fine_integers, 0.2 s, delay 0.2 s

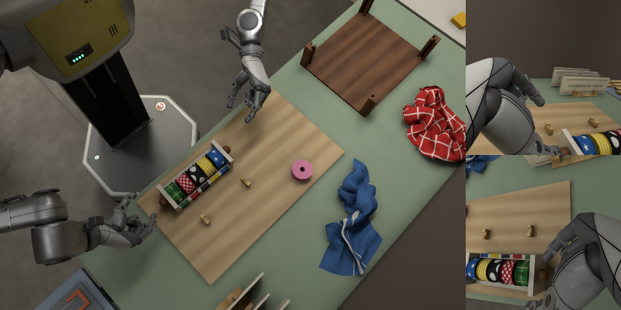R 501 -178 172, -39 78 -49, 77 -2 -64, 39, tips 12 13 134, 16 89 136, 7 47 79, -11 43 71. L 470 180 163, 16 -77 -62, -96 2 -28, 39, tips 12 -13 134, 16 -89 135, 6 -47 79, -11 -43 71. Base. Camera 798 -164 1093, -25 24 -94, 69 72 0
50078,-17785,17190,-17220,-11869,-1682,3888,1242,1295,13388,1604,8908,13551,706,4699,7938,-1060,4341,7061,47050,18019,16280,16249,-18999,10699,3863,1246,-1301,13360,1614,-8857,13540,639,-4710,7947,-1060,-4346,7060,0,0,0

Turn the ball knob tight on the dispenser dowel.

50209,-18079,18015,-17177,-11869,-1638,3915,1185,1272,13393,1625,8973,13535,707,4700,7957,-1063,4366,7040,47018,18644,17260,16280,-18849,10355,3878,1223,-1287,13355,1620,-8885,13509,656,-4676,8043,-1058,-4351,7065,2,-10,-1
